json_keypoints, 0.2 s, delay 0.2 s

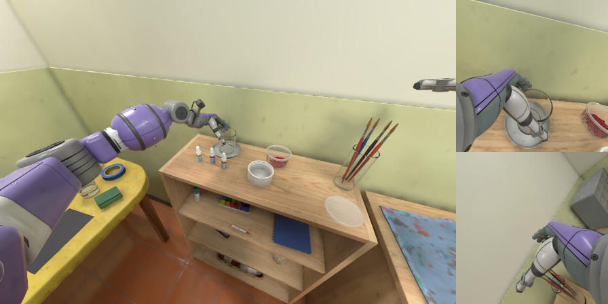R 533 -219 1305, 89 43 -14, 44 -90 2, 96, tips 15 -12 123, 21 106 124, 4 106 125, -13 107 122. L 657 245 1040, 17 -67 -72, -97 -26 0, 96, tips 15 13 123, 22 -104 125, 4 -105 125, -13 -103 121. Camera 150 32 1367, 74 29 -61, 37 -93 0
{"right": {"points": [425.5, -270.0, 1321.8, 507.3, -166.4, 1303.1, 557.8, -270.8, 1306.0], "thumb": [14.9, -12.0, 123.1], "index": [21.1, 105.6, 124.2], "middle": [3.9, 106.3, 125.3], "ring": [-12.6, 106.7, 121.6]}, "left": {"points": [636.2, 325.4, 1127.0, 600.9, 230.5, 1040.4, 713.1, 260.1, 1039.9], "thumb": [14.9, 13.3, 122.5], "index": [21.6, -104.5, 124.5], "middle": [4.2, -105.5, 124.8], "ring": [-12.6, -103.5, 121.3]}}

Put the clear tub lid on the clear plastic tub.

{"right": {"points": [425.5, -269.9, 1321.7, 507.3, -166.4, 1303.0, 557.8, -270.8, 1305.9]}, "left": {"points": [617.5, 282.1, 1188.1, 575.3, 194.6, 1096.9, 690.1, 210.1, 1102.6], "thumb": [15.9, 21.0, 117.2], "index": [21.6, -115.1, 118.4], "middle": [4.2, -115.5, 119.5], "ring": [-12.7, -116.1, 116.3]}}
